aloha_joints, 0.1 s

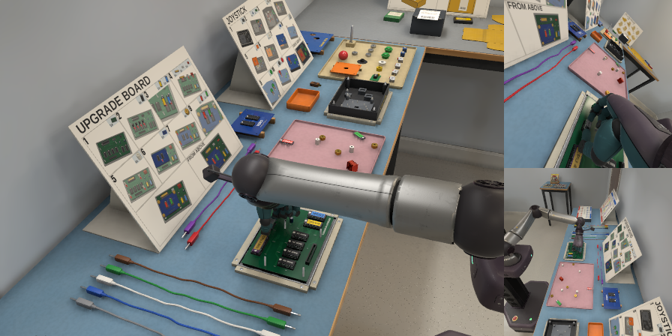R joints -67 70 -77 78 30 81 91, 545 150 13, -1 0 -100, -3 -100 0, 7, tips 18 31 107, 18 61 108, 7 45 66, -10 42 58, -22 41 53. Torso joints 595. Base. Camera 276 859 693, 33 -75 -57, -92 -39 -3
[-1.166, 1.222, -1.338, 1.356, 0.529, 1.409, 1.581, 0.07, 0.018, 0.031, 0.107, 0.018, 0.061, 0.108, 0.007, 0.045, 0.066, -0.010, 0.042, 0.058, -0.022, 0.041, 0.053, 0.595, 0.000, 0.000, 0.000]

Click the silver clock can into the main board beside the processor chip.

[-1.168, 1.223, -1.337, 1.357, 0.530, 1.409, 1.583, 0.04, 0.017, 0.032, 0.105, 0.019, 0.058, 0.107, 0.007, 0.045, 0.066, -0.011, 0.042, 0.058, -0.021, 0.041, 0.052, 0.595, 0.000, 0.000, 0.000]
